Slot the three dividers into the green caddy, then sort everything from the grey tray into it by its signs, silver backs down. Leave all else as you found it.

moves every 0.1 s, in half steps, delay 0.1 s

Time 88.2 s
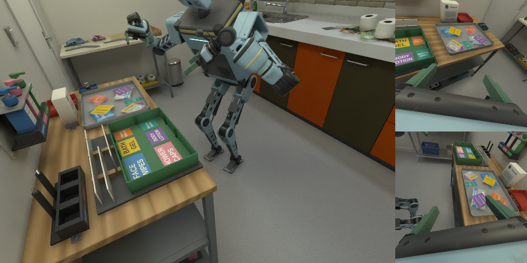C536 R401579591517554418416464459110e416607681 L481584487419556515515496599110e584602466

hold
R500494500 L500494500
R500480500e502476505 L500478500e502480501
R502462501e505456509 L500462500e505460502
R502452501499500502500e503448508 L502450501499500502500e504450502
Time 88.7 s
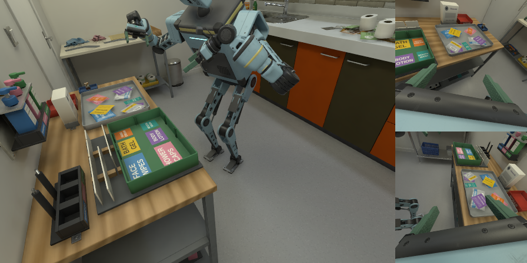C536 R401575591517554418416464459110e415605681 L481580487418556515515496599110e584600466

R500446500e497444507 L502446501e498452499
R500452500e499450506 L500454500e497456501
R500460500e502456505 L498462499e501456503
R498468499e505462504 L500468500e504460506
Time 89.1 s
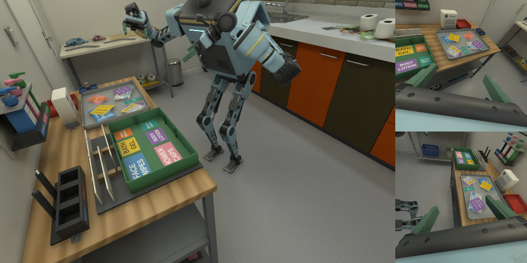C536 R401564591517554418416463459110e415593683 L481569487418555515515496599110e584589466

R498482499501500498500e511470505 L500480500501500498500e510468511
L498498499
hold
R500504500
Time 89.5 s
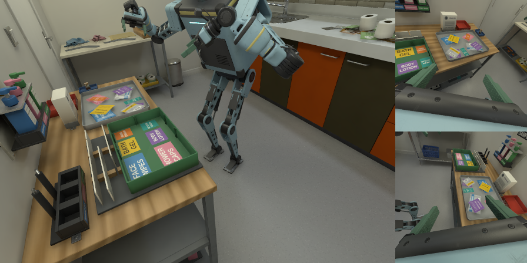C536 R401561591517554418416464459110e417586684 L481566487419556515515496599110e585582468

hold
R500498500
hold
B502502499
B504505498
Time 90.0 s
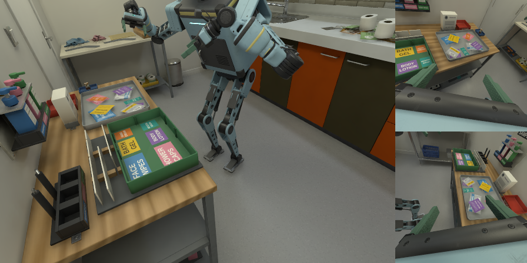C536 R401561591517554418416464459110e417587684 L481566487419556515515496599110e585583468

B506508496
B508511495
B510514494
B511516493
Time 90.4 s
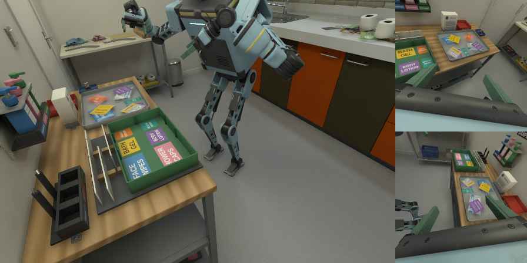C536 R402561588516554417416464460110e418587681 L480566483419556516516496599110e584583463

L501500498 B513518491
B516521490
B517524489
B519526488
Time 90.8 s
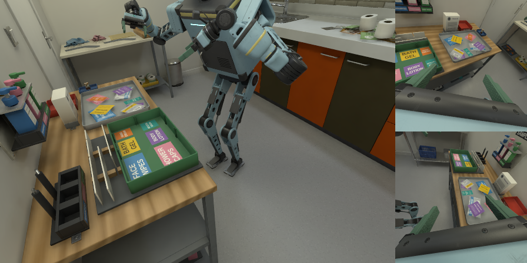C536 R403561582514554417415464462110e422587674 L479566475419556518519496598110e583583452

B521528487
B522529487
B523531486
B524533485
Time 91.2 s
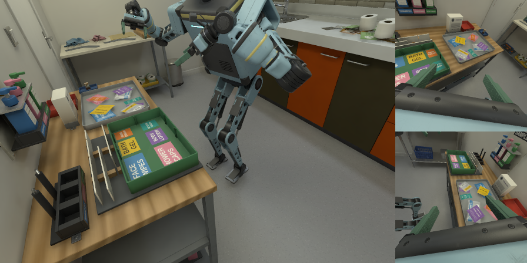C536 R405561571511554417413464466110e428587663 L477566462420556521523496597110e579583435

B526534484
B527535484
B527537483
B528538483
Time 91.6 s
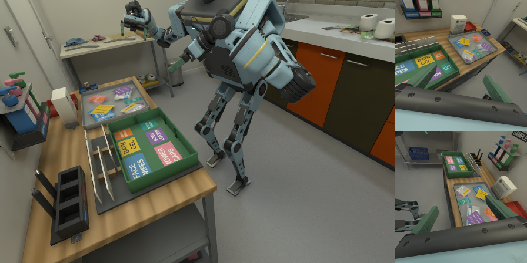C536 R407561559507554416412464470110e434587649 L473566446421556525527496596110e574583414

B528538482
B528538482
B529538482
B529538483
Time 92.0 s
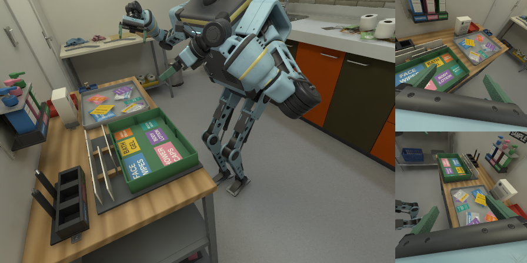C536 R408561544502554416410464475110e440587633 L468566428422556529533496594110e567583391

B529538483
B528537483
B527537482
B527536483
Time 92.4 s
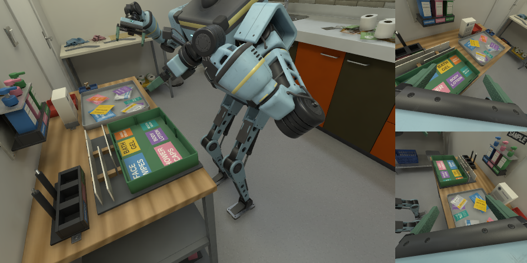C536 R409561530498554416409464479110e445587617 L462566410424556533538496593110e559583368

B526535484
B525534484
B524532485
B523531486
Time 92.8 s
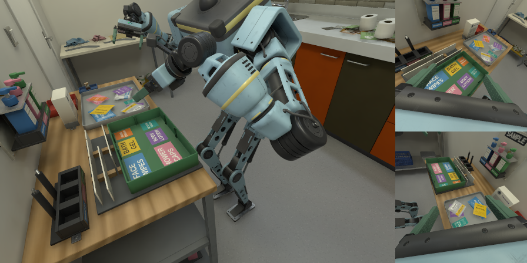C536 R408561517493554416408464484110e450587602 L455566395426556537542496590110e551583347

B521529487
B520527488
B518524489
B517522489
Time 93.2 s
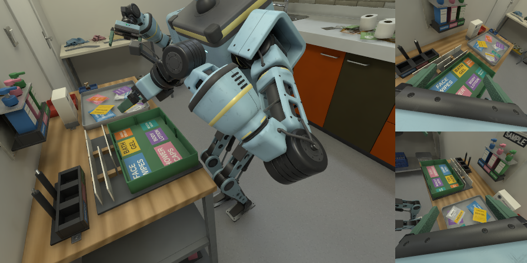C536 R408561505490554417407464488110e452587589 L450566382428556540546496589110e543583331

B515520490
B513518492
B511515493
B509512494
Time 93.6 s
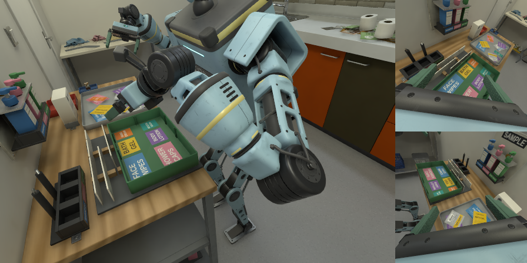C536 R407561498487554417407464491110e454587580 L445566373429556542549496587110e537583319

B507510496
B505507497
B503504498
hold
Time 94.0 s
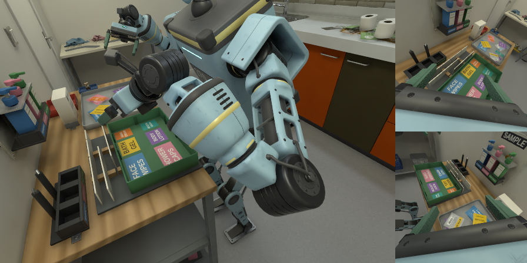C536 R406561494486554417407464492110e455587575 L443566369429556543550496587110e534583314

hold
hold
hold
hold
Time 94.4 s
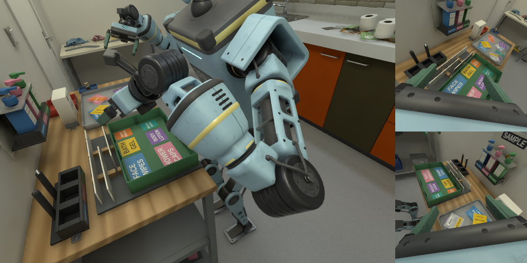C536 R406561494486554417407464492110e455587575 L443566369429556543550496586110e533583313

hold
R498500499
R494500499499502502500
R486500496499502506500
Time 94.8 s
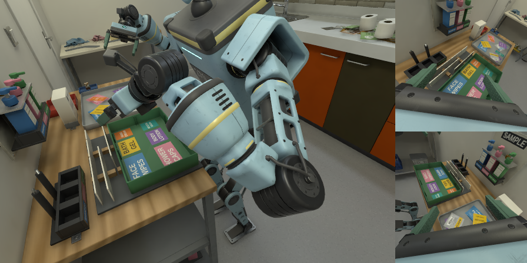C536 R406561494486554417407464492110e455587575 L443566369429556543550496586110e533583313

R481500494498504510500
R477498492497506512500
R471500492499506513500
R465498491499506517500
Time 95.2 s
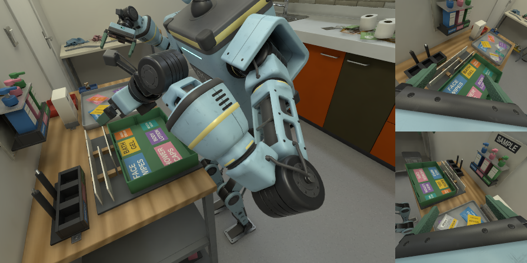C536 R401561493479552417410457496110e454587575 L443566368429556543550496586110e533583313

R458496490497508521500
R455496489497510523500
R452494490497510527500
R450494489500510530500
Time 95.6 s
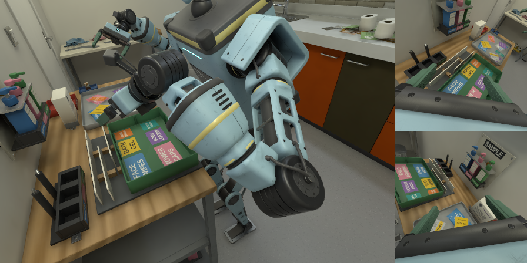C536 R392560491466546418418443502110e453587575 L443566368429556543550496586110e533583313

R446492489501510533500
R446488489501510538500
R446484489502512540500
R448482488503510543500
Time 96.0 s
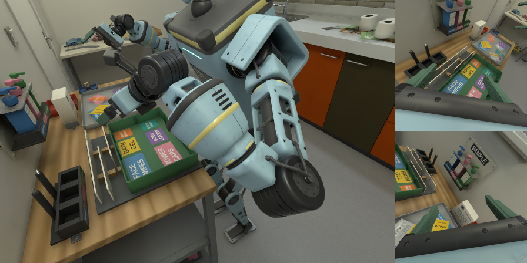C536 R380558488448535422437423507110e452587574 L443566368429556543550496586110e533583313

R452478490505508548500
R454474491506510551500
R458472490509510554500
R466468492511508555500e493504495
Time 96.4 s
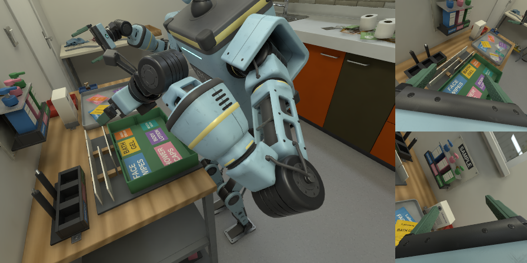C536 R369553486433516427470405506110e450588572 L443566368429556543550496586110e533583313

R475466491512508558500e497502497
R484462486515508561500e495502496
R493454490516508564500e496500498
R504448500518508564500e502500501
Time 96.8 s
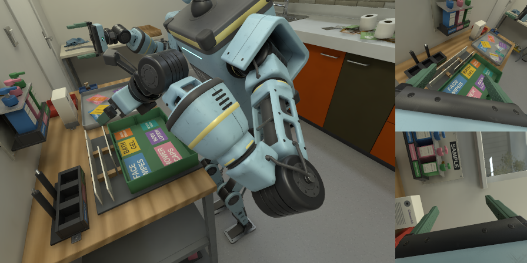C536 R364545483427492432515401496110e448588571 L443566368429556543550496586110e533583313

R514444504520510563500e505496504
R523444501523510567500e506494507
R536450494525506568500e506494507
R544458484527504568500e504496506
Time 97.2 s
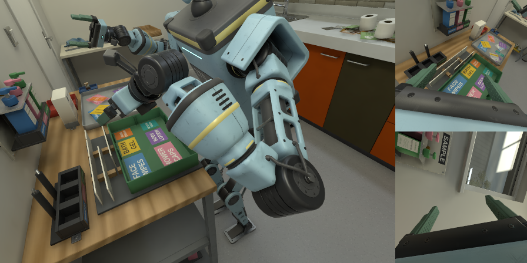C536 R368533483433467433560423478110e449587572 L443566368429556543550496586110e533583313

R553468479529502569500e505494504
R560480472533500569500
R565492467536500568500
R566506463536498568500e503496503
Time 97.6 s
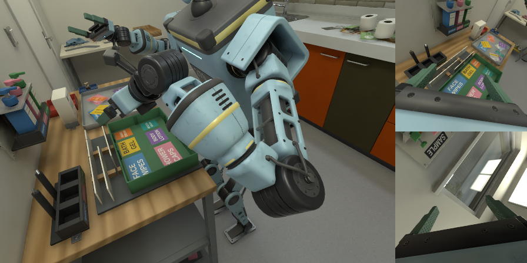C536 R381527478454455424589471464110e450585574 L443566368429556543550496586110e533583313

R567522462538496567500e502498501
R565538461541494566500e503494503
R562552464544492565500e502492505
R556564468545492561500e502492505
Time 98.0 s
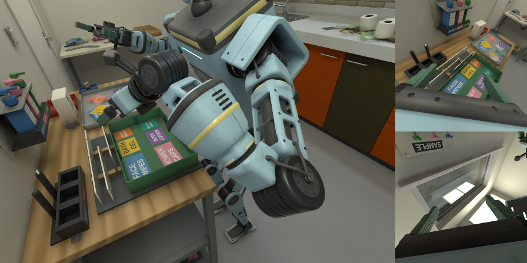C536 R395533469479463410590530467110e451584575 L443566368429556543550496586110e533583313

R549574473547490558500e502490505
R542584479548490556500e502490505
R534594487548490554500e502490505
R526598496551490553500e502490505
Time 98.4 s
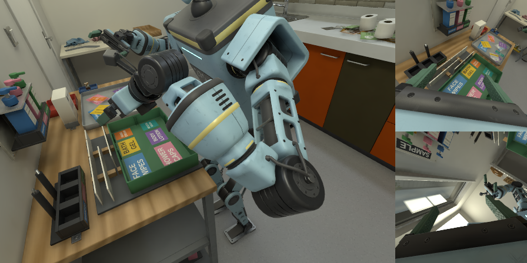C536 R406551464496493400568573492110e452583576 L443566368429556543550496586110e533583313

R515600506553490549500e502490505
R506600516552490545500e502490505
R499598523551490542500e500490504
R490594533550490540500e500490504
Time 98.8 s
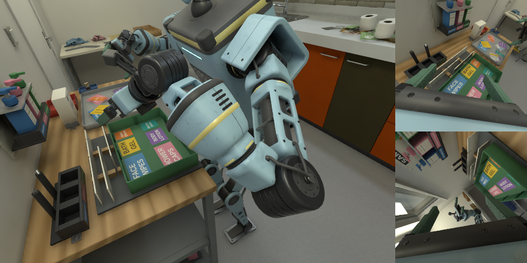C536 R408573466499532405536589529110e452581577 L443566368429556543550496586110e533583313

R484586541549492537500e501492503
R479578548548494534500e501490503
R477572553550494531500e500488504
R473562556547496527500e498490504
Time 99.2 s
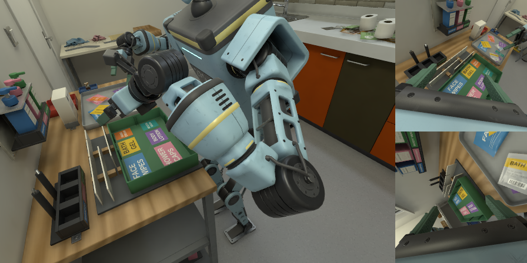C536 R405592476491564423510577563110e453580577 L443566368429556543550496586110e533583313

R473552558545496526500e499492502
R472546560544498524500e499492502
R472536560541498522500e499490502
R474532560538500519500e501494503
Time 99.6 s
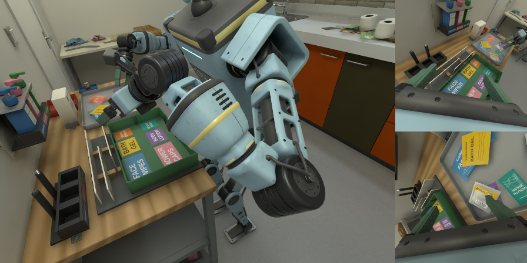C536 R398603489479583449495552585110e453578578 L443566368429556543550496586110e533583313

R474522559536500518500e501494503
R477516553533500514500e497492501
R478512549529502513500e498496499
R481508544527502512500e499496502
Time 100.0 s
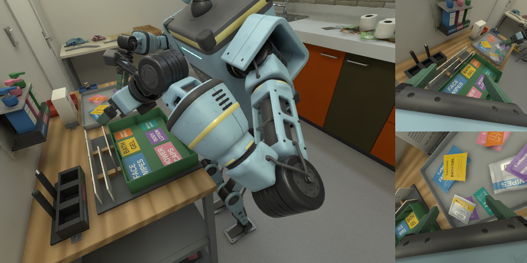C536 R393607501468590472490527596110e453577578 L443566368429556543550496586110e533583313

R484506541524502510500e501494503
R487502536520502509500e501494503
R489500530518502508500e498498499
R489500526515502506500
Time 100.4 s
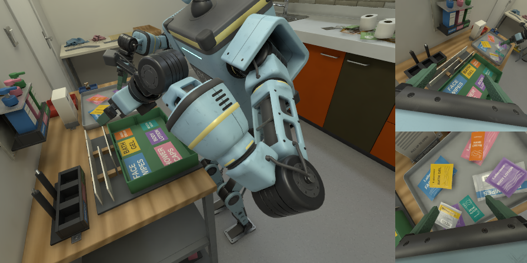C536 R390608510461591488490509599110e453576579 L443566368429556543550496586110e533583313

R491500520511502505500
R495500515509502504500
R499498508
R499498502
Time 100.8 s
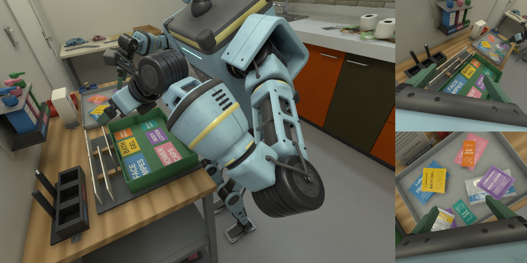C536 R388608514458591496492500600110e453576579 L443566368429556543550496586110e533583313

hold
hold
L486510507497504497500
L470520513492508492500
L451530522488514488500
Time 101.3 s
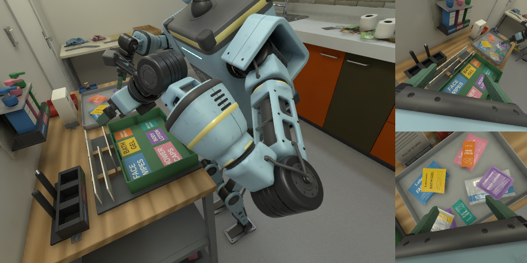C536 R388608514458590496492500600110e453576579 L442567369431557544551496586110e531583313

L437540529484518486496
L432544531481520483500
L430544530481520483488
L429544532481520483500
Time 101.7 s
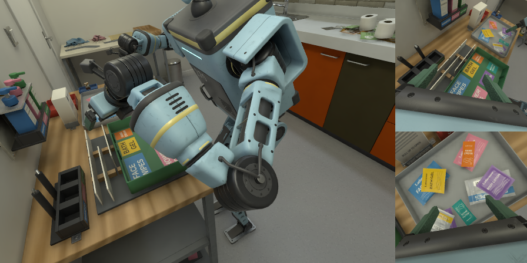C536 R388608514458591496492500600110e453576579 L429575375443569545561499579106e512584318

L430542530481520483481
L430538530481520483500
L428538530481520483474
L432536527481518483500
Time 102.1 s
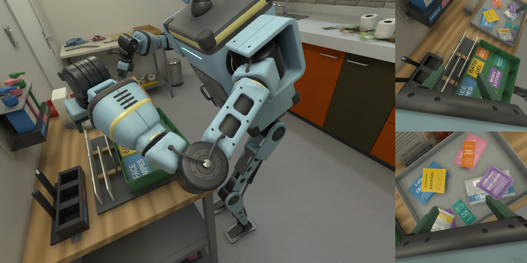C536 R388608514458591496492500600110e453576579 L413585382461582542573501568074e492581328

L439534526482518486489
L458532516489512491500
L479528508493506495500
L493516501
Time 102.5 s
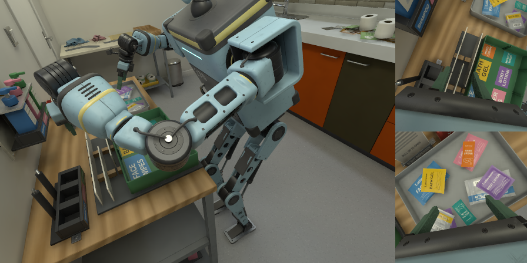C536 R388608514458591496492500600110e453576579 L400592387475590536582500558050e477575339

hold
hold
hold
L495516496502504501493
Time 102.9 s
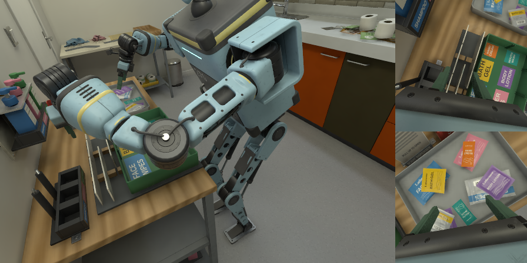C536 R388608514458591496492500600110e453576579 L399595387476591535582500557050e477575340

L491534490501508503482
L488552484501512503500
L486558481502514501500
L492548488
